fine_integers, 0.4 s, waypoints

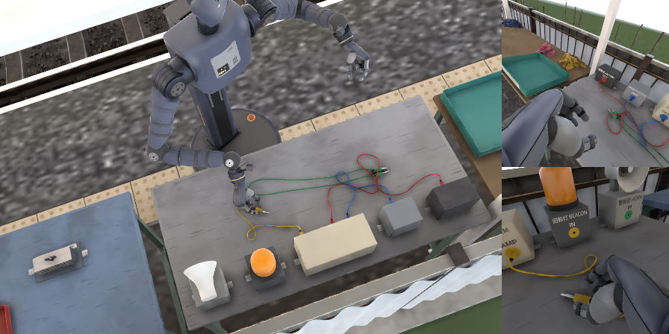R 539 -264 31, 61 28 -74, 42 -91 0, 13, tips 15 27 124, 15 67 125, 7 44 74, -10 40 66, -21 39 59. L 478 345 262, 43 -61 -67, -81 -58 0, 13, tips 15 -27 124, 15 -67 125, 7 -44 74, -10 -40 66, -21 -39 60. Base. Camera 1123 -605 1930, -35 21 -91, 67 74 -9
53854,-26393,3148,-27244,-5948,-10613,1300,1519,2711,12447,1528,6651,12543,667,4372,7423,-980,4045,6585,-2116,3908,5941,47809,34478,26235,22855,-11778,10222,1283,1502,-2745,12428,1518,-6677,12518,652,-4380,7363,-969,-4004,6602,-2094,-3870,5991,0,0,0

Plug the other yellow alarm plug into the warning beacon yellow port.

54065,-26429,939,-27241,-5951,-10632,1327,1511,2645,12440,1529,6708,12529,662,4348,7388,-983,4052,6559,-2135,3952,5902,47792,34459,26257,22855,-11786,10219,1278,1499,-2757,12428,1465,-6727,12521,646,-4391,7384,-978,-4027,6522,-2069,-3862,5996,-4,0,-1
